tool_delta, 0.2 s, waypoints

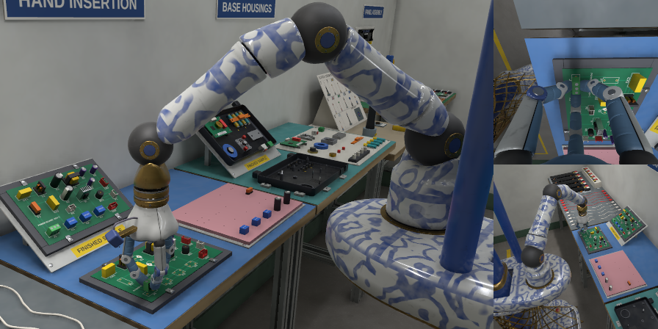R -145 484 790, 0 100 0, -48 0 87, 11, tips 0 -13 147, 12 7 147, -11 7 146. Base. Camera 510, 2 31 95, 100 -5 0

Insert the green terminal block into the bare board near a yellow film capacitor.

R500500504500500501489t500504498i495494497m503498499 B500500500
